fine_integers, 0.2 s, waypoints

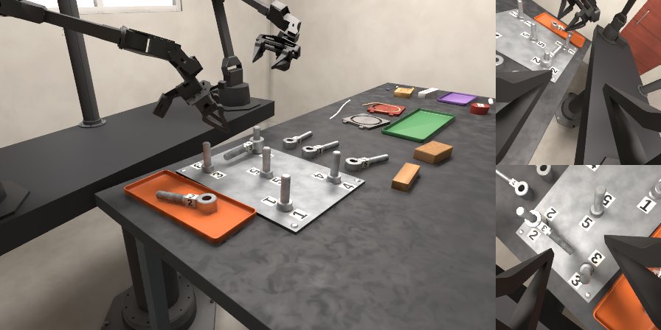R 388 -26 120, 38 36 -85, 69 -72 0, 66. L 307 295 215, -5 -88 -47, -98 -5 20, 66. Camera 878 -654 394, -50 75 -43, 83 55 -1
38843,-2617,12048,-26401,-10611,-7489,6579,30671,29469,21463,16503,-13905,7790,6600

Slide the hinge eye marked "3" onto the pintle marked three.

37649,2439,11810,-25142,-12296,-7549,6578,30671,29465,21457,16506,-13893,7801,6600
